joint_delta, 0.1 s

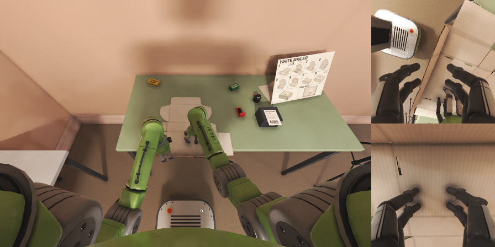R joints -19 5 28 60 37 -113 -35, 503 -55 17, 1 1 -100, -1 100 0, 53, tips 18 -34 146, 18 34 146, -18 35 146, -18 -34 146. L joints -15 -27 44 96 58 -140 -91, 384 100 112, 5 -8 -100, 95 32 2, 53, tips 19 35 147, 18 -34 147, -18 -34 147, -18 34 147. Torso joints 769. Base. Head 0 57. Camera 99 0 822, 54 0 -84, 0 -100 0

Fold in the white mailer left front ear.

R500502489494492514489505t500501500i500505502m500500501r500501501 L606506560402603460605501i500500500m500500500r500500500 B500500500
